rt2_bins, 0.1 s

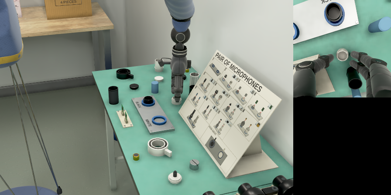R 762 -198 849, -1 1 -100, 42 91 0, 48, tips 0 -36 177, 15 35 178, -15 35 178. Base. Camera 137 -1417 1576, 32 82 -48, 93 -37 0

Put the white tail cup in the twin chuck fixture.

0 127 128 124 128 128 128 189 128 130 128 128 127 128 128 127 128 128 128 128
